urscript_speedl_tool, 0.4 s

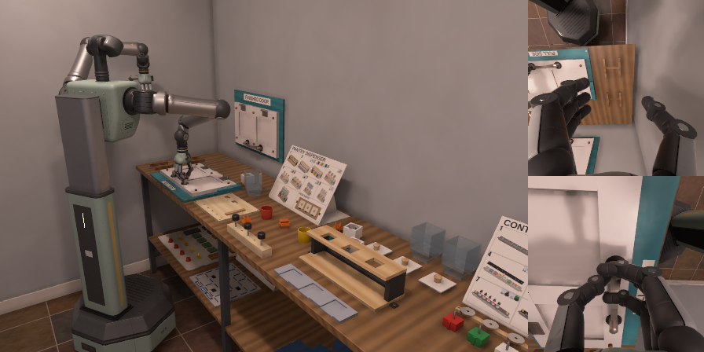R -444 728 2134, 0 100 1, -77 0 -64, 14, tips 0 -16 145, 23 -13 126, 0 16 147, -23 -13 126. L -732 347 2546, 0 100 -1, -45 1 90, 76, tips 0 48 145, 23 -46 147, 0 -46 146, -23 -46 147. Base. Camera 1619, 0 32 95, 100 0 0

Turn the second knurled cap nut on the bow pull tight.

speedl(in_tool([-0.001, 0.001, 0.000, -0.01, 0.00, 2.07]), a=5) # right
rq_move(255) # right
set_thumb([0.000, 0.000, 0.000]) # right
set_index([0.000, 0.000, 0.000]) # right
set_middle([0.000, 0.000, 0.000]) # right
set_ring([0.000, 0.000, 0.000]) # right
speedl(in_tool([0.001, 0.001, 0.000, 0.00, 0.00, 0.00]), a=5) # left
rq_move(100) # left
set_thumb([0.000, 0.000, 0.000]) # left
set_index([0.000, 0.000, 0.000]) # left
set_middle([0.000, 0.000, 0.000]) # left
set_ring([0.000, 0.000, 0.000]) # left
set_base([0.000, 0.000, 0.000])
